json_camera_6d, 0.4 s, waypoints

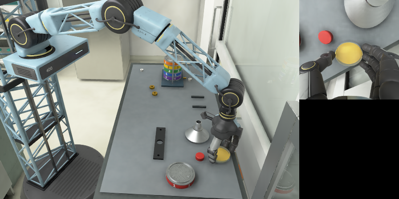R 284 208 1021, 1 83 56, 68 -42 60, 79, tips 0 -53 176, 30 45 178, 0 50 178, -30 45 178. Base. Camera 787, -1 -82 -57
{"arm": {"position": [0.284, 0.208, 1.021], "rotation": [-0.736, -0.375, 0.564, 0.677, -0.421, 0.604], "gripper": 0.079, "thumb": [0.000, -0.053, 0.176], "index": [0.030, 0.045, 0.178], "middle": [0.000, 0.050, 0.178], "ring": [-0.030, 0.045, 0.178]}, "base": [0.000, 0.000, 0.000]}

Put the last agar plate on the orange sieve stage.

{"arm": {"position": [0.284, 0.196, 1.013], "rotation": [-0.733, -0.377, 0.567, 0.680, -0.419, 0.601], "gripper": 0.064, "thumb": [0.000, -0.047, 0.176], "index": [0.030, 0.042, 0.178], "middle": [0.000, 0.044, 0.178], "ring": [-0.030, 0.042, 0.178]}, "base": [0.000, 0.000, 0.000]}
